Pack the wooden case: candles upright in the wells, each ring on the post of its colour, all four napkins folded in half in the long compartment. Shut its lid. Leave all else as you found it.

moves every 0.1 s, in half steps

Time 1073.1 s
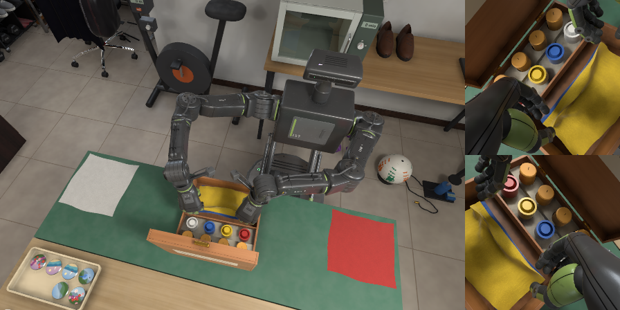C557 R476746357510588546518544412020t515529624i521564625m504565626r488565621l472566609e465698431 L518745349510588546553456572020t515470624i521436625m504436625r488435622l473434610e602703360

R522490499495498501500t500487500i500512500m500512500r500511500l500512500 L523492500493500503500t500513500i500488500m500488500r500490500l500489500
R544484496487498502500t500485500i500515500m500514500l500514500 L544486496488502504500t500515500i500485500m500486500l500485500
R563478496483498501500m500512500r500511500l500512500 L564480495485502505500m500487500r500489500
R573478495482498503500r500507500l500506500e499490518 L575478496482502506500r500492500l500494499
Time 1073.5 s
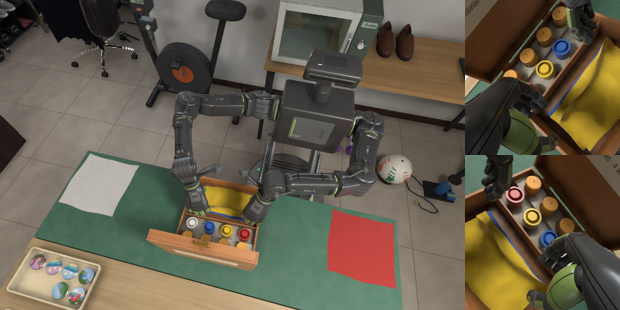C557 R483744356508591539518537409046t515516624i521578625m504578626r488576622l472580609e464698433 L526743348509592539555463575046t515483625i521422625m504423625r488425622l473420610e613701355

R583478494479498504500e502486513 L585476491480502506500
R595478490479498504500e502486504 L594480487478504505500t500501500e602478478
R596488484482498503500e507486488 L599490483484504504500e602486482
R598498478486498503500e514478473 L599500476489504503500
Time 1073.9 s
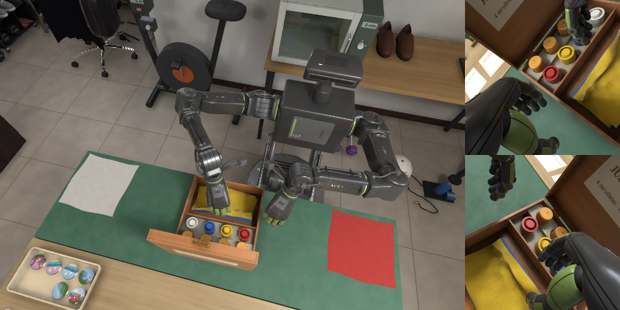C557 R502741353505597525519524405050t515514624i521579625m504579626r488580622l472582610e465694434 L545740345505597525558477578050t515486624i521421625m504420625r488420622l472419609e635697349

R596506477490500501500 L597506472492504502500
R597506475493502500500 L597508472492502502500
R597508475493502500500 L597508472493502500500
R597508475492500502500e536474445 L597508472495504501500
